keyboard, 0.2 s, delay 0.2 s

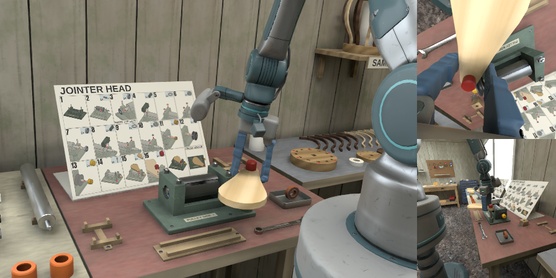R 98 358 912, -14 99 4, -97 -15 19, 53. Base. Camera 1283, 2 30 95, 100 -8 0

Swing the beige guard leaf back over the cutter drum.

> a2 r1 w9 e13 x13
